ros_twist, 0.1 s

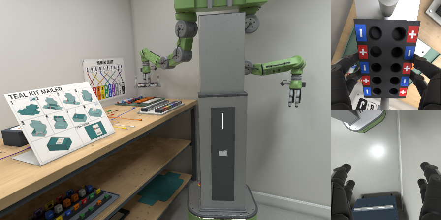R 42 -478 37, -1 0 -100, 89 -46 0, 126, tips 18 -74 147, 18 74 147, -18 74 147, -18 -74 147. L 454 552 154, 1 0 -100, -99 -15 -1, 87, tips 18 51 147, 18 -52 147, -18 -52 147, -18 51 147. Base. Camera -1539 170 370, 97 12 -22, 11 -99 -5

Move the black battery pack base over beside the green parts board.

right_twist: {linear: {x: -0.006, y: -0.003, z: -0.001}, angular: {x: 0.00, y: 0.00, z: 0.00}}
right_gripper: {position: 0.126}
right_thumb: {thumb_x: 0.000, thumb_y: 0.000, thumb_z: 0.000}
right_index: {index_x: 0.000, index_y: 0.000, index_z: 0.000}
right_middle: {middle_x: 0.000, middle_y: 0.000, middle_z: 0.000}
right_ring: {ring_x: 0.000, ring_y: 0.000, ring_z: 0.000}
left_twist: {linear: {x: -0.051, y: -0.217, z: -0.043}, angular: {x: 0.05, y: 0.01, z: -0.39}}
left_gripper: {position: 0.072}
left_thumb: {thumb_x: 0.000, thumb_y: 0.000, thumb_z: 0.000}
left_index: {index_x: 0.000, index_y: 0.000, index_z: 0.000}
left_middle: {middle_x: 0.000, middle_y: 0.000, middle_z: 0.000}
left_ring: {ring_x: 0.000, ring_y: 0.000, ring_z: 0.000}
cmd_vel: {linear: {x: 0.000, y: 0.000}, angular: {z: 0.00}}
